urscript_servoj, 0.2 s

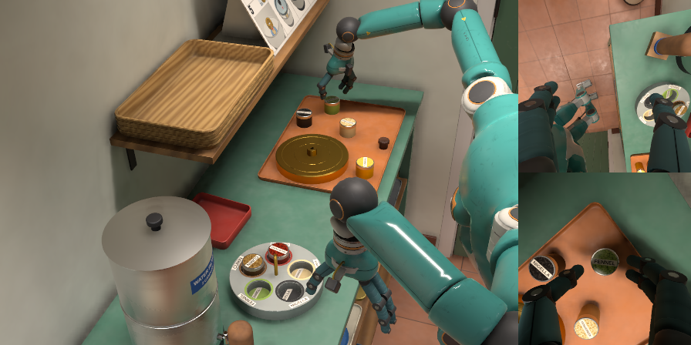R joints 87 111 -75 86 -82 63 -43, 477 -638 79, 18 -19 -97, -74 -67 -1, 61, tips 0 -39 145, 12 39 147, -12 39 147. L joints 122 108 -68 124 -64 100 24, 384 337 227, 0 0 -100, 91 -40 0, 126, tips 0 75 145, 12 -74 147, -12 -74 147. Torso joints 343. Camera 372 1082 1087, 16 -78 -61, -99 -16 -6
servoj([1.5201, 1.9440, -1.3139, 1.5012, -1.4308, 1.0960, -0.7434]) # right
rq_move(133) # right
set_thumb([0.000, -0.039, 0.145]) # right
set_index([0.012, 0.039, 0.147]) # right
set_middle([-0.012, 0.039, 0.147]) # right
servoj([2.1304, 1.8772, -1.1847, 2.1650, -1.1252, 1.7422, 0.4181]) # left
rq_move(0) # left
set_thumb([0.000, 0.075, 0.145]) # left
set_index([0.012, -0.074, 0.147]) # left
set_middle([-0.012, -0.074, 0.147]) # left
set_torso([0.343])

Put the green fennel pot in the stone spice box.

servoj([1.4855, 1.9072, -1.3328, 1.4746, -1.4361, 1.0400, -0.7412]) # right
rq_move(162) # right
set_thumb([0.000, -0.032, 0.145]) # right
set_index([0.012, 0.033, 0.147]) # right
set_middle([-0.012, 0.032, 0.147]) # right
